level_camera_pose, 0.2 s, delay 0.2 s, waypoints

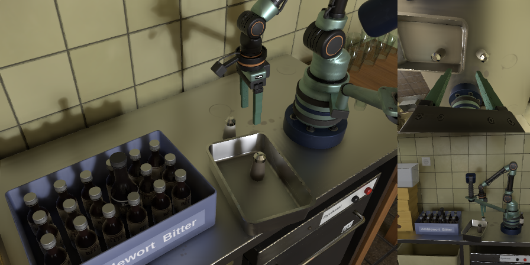R 130 560 749, 9 100 4, -33 -1 95, 60. Camera 705, 0 64 77, 100 0 0
R532640437509600504467499595060

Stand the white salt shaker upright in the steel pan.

R522643449501600500493500600060
